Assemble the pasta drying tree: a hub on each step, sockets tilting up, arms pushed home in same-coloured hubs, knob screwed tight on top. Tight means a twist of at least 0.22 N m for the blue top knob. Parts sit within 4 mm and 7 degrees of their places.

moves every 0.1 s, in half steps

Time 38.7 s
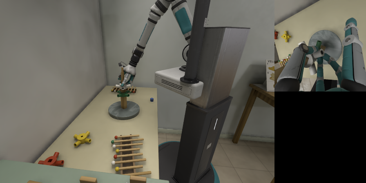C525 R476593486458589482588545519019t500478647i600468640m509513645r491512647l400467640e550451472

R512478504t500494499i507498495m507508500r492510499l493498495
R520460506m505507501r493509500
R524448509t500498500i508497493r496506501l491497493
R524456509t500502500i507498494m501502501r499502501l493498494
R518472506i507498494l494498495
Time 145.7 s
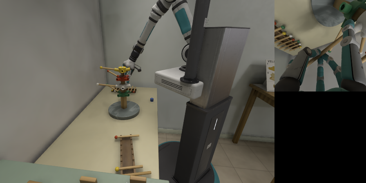C525 R472586513451587498414451482006t500489646i597469642m506509646r494510646l411471645e553451477

R505498497
Rr513474479
hold
hold
R501500497494498499500
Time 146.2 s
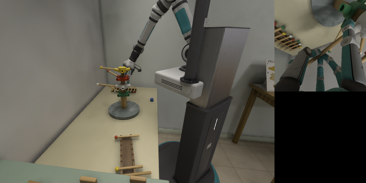C525 R472586512451587497414451482006t500489646i597469642m506509646r493509646l411471645e554451477

R501502494490496499500
R503502493
R503500493497500499500
R503498493
R503498493
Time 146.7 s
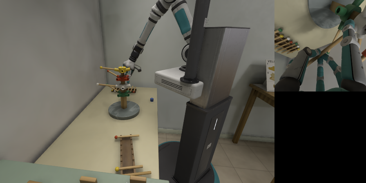C525 R472587511452587493414451484006t500489646i597468642m506509646r493509646l411471645e553452478

R504500491
R503500489
R503500486
R507502484
R506502482m487472476
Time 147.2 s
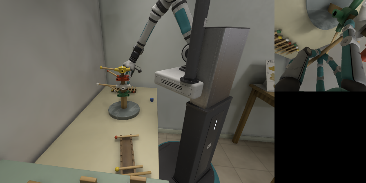C525 R472588507452587493414451484006t500489646i597468642m506509646r493509646l411471645e553452477

R504502481
R504502481
R506502482
R504500488
hold
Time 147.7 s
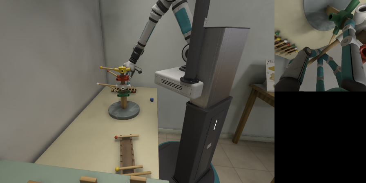C525 R473588504452587493414451484006t500489646i597468642m506509646r493509646l411471645e553451475

hold
R503500493
hold
R502498496
R502498499
R502498503
R501498506
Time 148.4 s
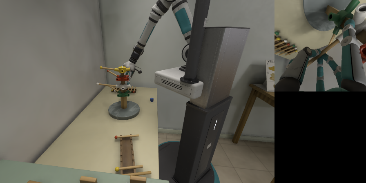C525 R472588504452587493414451483006t500489646i597468642m506509646r493509646l411471645e553451475

R501496506
hold
hold
hold
R503498501t500516490i501500499m493485490r507486491
R503498501498502501500t500501500i501500500m499500500r500499500
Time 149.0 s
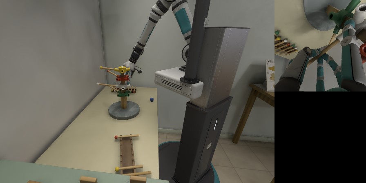C525 R472588505452587493414451483006t500488646i597468642m506509646r494509646l411471645e553451476

Rt500499500m500501500r500501500
R503498501500500500500m500501500r500501500
Rt500500499m500500499r499500499
R502498499501498502500t500500499m501501499r499500499l498499499
Rt500498499m502502499r498502499
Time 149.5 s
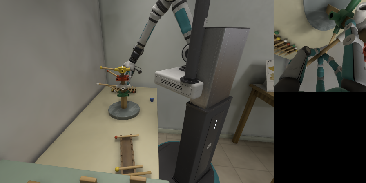C525 R472588505451587493415451483012t500485647i598468641m508511646r492511646l410471645e553451476

hold
Ri499500500
Rr499500500
Ri506498496l492497496
R504492502i511496492m500501501r499500501l486495492
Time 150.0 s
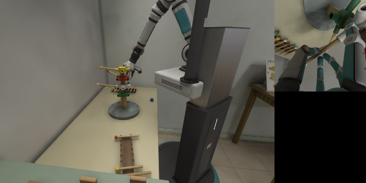C525 R472588505451587492415451483015t500484646i600467640m509513646r491513645l406469642e553451476

R509486506t500499501i512496491r499501501l485495490
R514474515i506498495l488496491
R519462523i507498494m501501500l490497492
R520452521503494498500t500498500i506498494m501501500r499502500
R522448510508488497500i504499497
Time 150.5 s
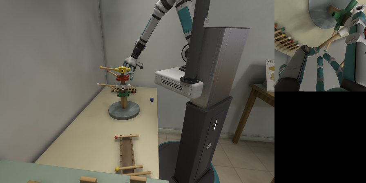C525 R476579509452588493415452480019t500482647i610464632m510514647r490514646l389464631e559448474

R524440492516476495500i503499497m501501500l498499498
R526430474522464493500i504499496
R528422461525454491500i502499498
R530416453529448489500
R527420445526448489500t500501500m500499500
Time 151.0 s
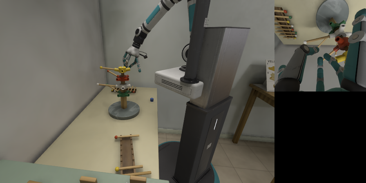C525 R483560501461592496427466440021t500481647i613463629m511515647r489515646l387463629e575443460

R525432438520454487500t500506497i498501502m497496498r503496498l502501502
R518448423515462486500t500502500i500501500m499499500r500499500l499500500
R512462405510470486500t500503499m498498499r501498499l500500501
R505478391506478487500t500507496i497501502m496494496r504495497l504501504
R502492381502484487500t500501500i501499499m500499500r500501500l501500500
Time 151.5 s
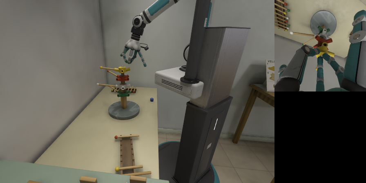C525 R486549476473596497445483418010t500488644i611465631m508511644r492511644l389464631e589442452

R497508377497492488500t500497502m501502502r499501502l499500499
R495520374494496487500
R493530375494496487500
R495540378497494488500m501501500
R497550382497492488500
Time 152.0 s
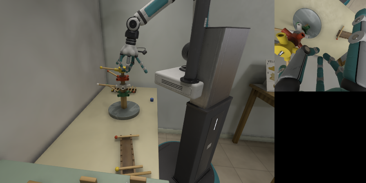C525 R485557443485599495448488416017t500483647i613463629m510514647r490514647l387463629e583442453

R500556382495488489500
R501562384495486489500
R503564387498484489500
R505570391498482489500
R503572392496480490500
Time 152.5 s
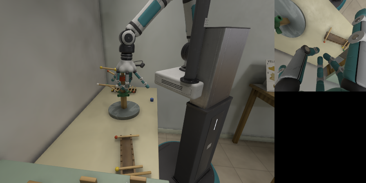C525 R486574413496600494460493409018t500483647i613463629m510514646r490514647l387464629e564445445

R504576394495478489500
R507580397495476489500
R506582400495476492500
R506582400495476492500
R509582400495474492500
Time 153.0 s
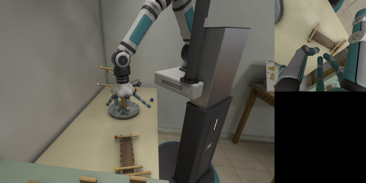C525 R487595386507599492480494402018t500483647i613463629m510514646r490514647l387464629e544456429

R509584400494474490500
R507584401492476491500
R507584401492476491500
R506580407493476493500
R505574414493478493500
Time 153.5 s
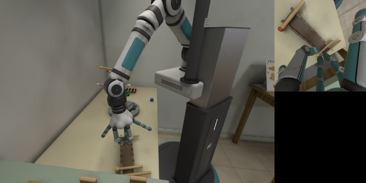C525 R489616360517598491503490401018t500483647i613463629m510514646r490514647l387464629e531476410

R505562429493482493500
R505550443494486494500
R503536460493490497500
R502522477494494499500
R501510490
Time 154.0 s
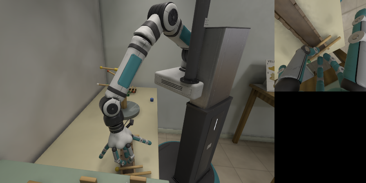C525 R490626348522597490513486402018t500483647i613463629m510514646r490514647l387464629e527490400

hold
R500500500500500500500
R501500502
hold
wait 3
R499498503
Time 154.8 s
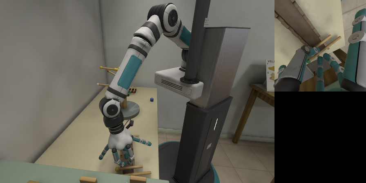C525 R490627347522597489513486402018t500483647i613463629m510514646r490514647l387464629e527490400

R498498504
hold
hold
hold
R501506502
R501514502
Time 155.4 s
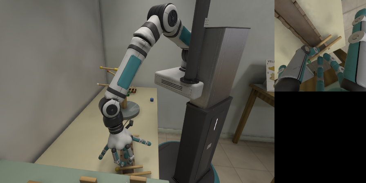C525 R490628347522597489513486402018t500483647i613463629m510514646r490514647l387464629e527491400

R501530502
R499540503
R502544503
R501538502
R501526502
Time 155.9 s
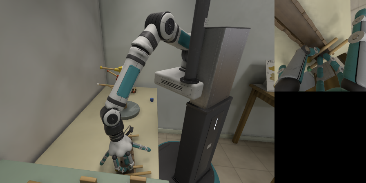C525 R490638347523597490513486402018t500483647i613463629m510514646r490514647l387464629e525498398

R501516502t500502500m499499500r502498500
Rt500505500m497496500r504496500
Rt500506500r503496500
Rt500506500m497496500r503495500
Rt500502499m499499499r501498499
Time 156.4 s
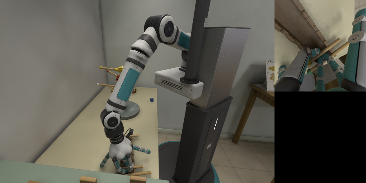C525 R490640347522597489513486402011t500487648i613463629m508512647r492511648l387464629e524500397

Rt500514491i498501502m493490493r508489492l503501502
Rt500525481i495502504m487481484r514480483l506502505
R501500502t500532473i494502505m483476478r518475476l506502505
Ri494502505l506502505
R501496502t500530475i494502505l506502505
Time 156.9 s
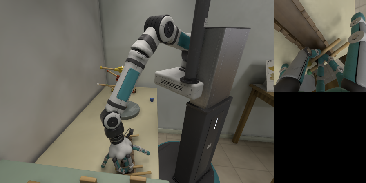C525 R490640347522597489513486402006t500490646i608465633m507510646r495510646l393465633e524500397

R501488502i494502505r515475478l506502505
R500478504t500529476i494502504l506502504
R500462504i494502504l506502504
R501446509498500501500i494502504l507502504
R497434525493500504500i493502504l507502504
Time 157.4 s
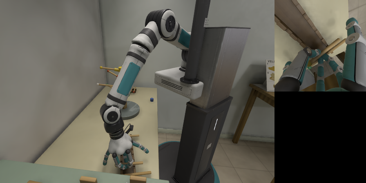C525 R490633348522597489513486402006t500490645i599468640m507510646r495510646l402468640e526494399

R495426548486500508500i493502504l507502504
R491416569482500513500r515474477l507502503
R490410582479500515500i495502502
R489404589477500516500
R488404590476500518500
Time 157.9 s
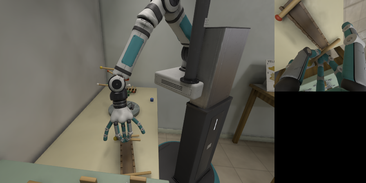C525 R487610365510596472515471405006t500490645i590471644m506510645r494510646l411471645e533469417

R488402590476500518500
R489404589477498516500
R490404591477500516500
R489406592477502516500
R490406593477504516500
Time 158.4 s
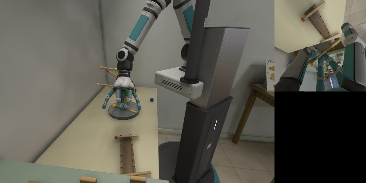C525 R483584389495587452521454414006t500490645i590471645m506510645r494510646l411471645e549451440

R490410593478508514500
R490414598478512509500
R490416601477516505500i499500501m485476479
R490420605477522500500
R491426607476528496500
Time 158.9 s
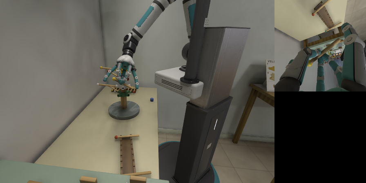C525 R480561415480574436514437423006t500490645i589471645m507510645r494510646l411471645e566444454

R493432610476532489500
R494438615474538481500
R494448619471544473500
R495456621469548465500
R496468623467554459500
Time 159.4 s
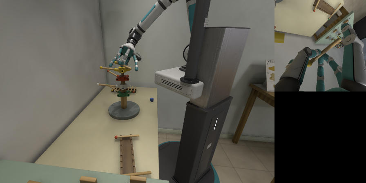C525 R478546443469563429480423440006t500490645i589471645m507510645r494510646l411471645e572443459

R496478623467556455500
R496484623468556456500
R497490624470556460500t500529477r514473477
R498498626475556471500
R496508623484552486500
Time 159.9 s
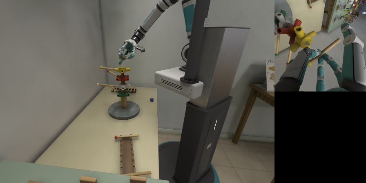C525 R476541480452556433429430492006t500490646i589471645m506510645r494510646l411471645e568445469

R497518608499542506500
R495526590514534522500
R494532570527526532500
R494538555538518538500
R497538544540514538500
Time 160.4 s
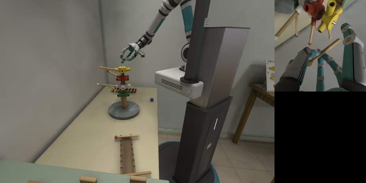C525 R473548504425550457445417500006t500490646i589471645m506510645r494510646l411471645e568446475

R497536540539512537500m486476480
R498530532535512530500
R499524522528510523500
R500518504519506516500
R504514491514504510500
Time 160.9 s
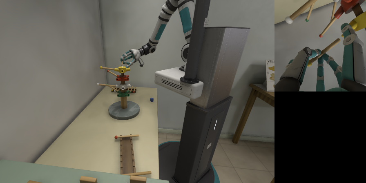C525 R472555511411538477466408479006t500489646i589471645m506510645r494510646l411471645e565448480

R504508481
R506502480501502502500
R506500487
hold
R502498499
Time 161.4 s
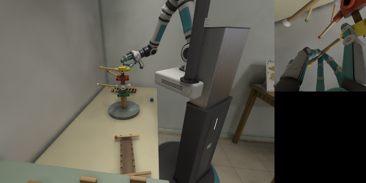C525 R472557508409537479468408477006t500489646i589471645m506510645r494510646l411471645e565448479

hold
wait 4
R505498497m487475480r514472476
hold
hold
hold
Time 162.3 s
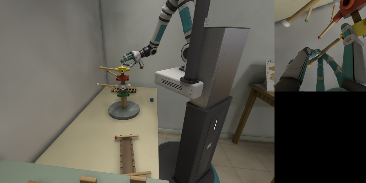C525 R472557508409537479468408477006t500489646i589471645m507510645r494510646l411471645e565448479

R503498498499492498500
R502500496498486497500
R501500494496490498500
R503500493
R503500493500498500500
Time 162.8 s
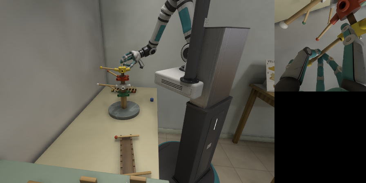C525 R472557506412538472468408477006t500489646i589471645m507510645r494510646l411471645e564449480

R505500492
R504500491
R505500490
R506500487
R504500483
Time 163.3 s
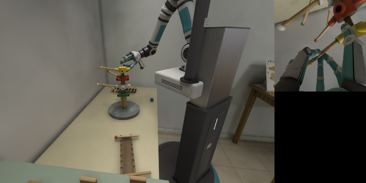C525 R472558503412538472468408476006t500489646i589471645m507510645r494509646l411471645e564449479

R504502481
R504502481
R506502482
R506502482
R504500488
